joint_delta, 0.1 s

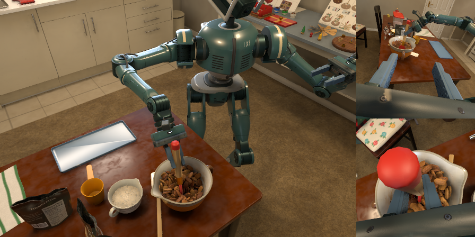R joints 99 58 -98 90 -95 45 16, 632 -288 210, 65 25 -71, 34 -94 -2, 23. L joints 40 45 10 104 -62 87 -31, 432 248 389, 25 -95 -17, -97 -25 0, 60. Torso joints 322. Base. Camera 1240 -327 922, -76 5 -65, 8 100 -1

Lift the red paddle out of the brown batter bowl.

R511492499503482516513477 B500500500
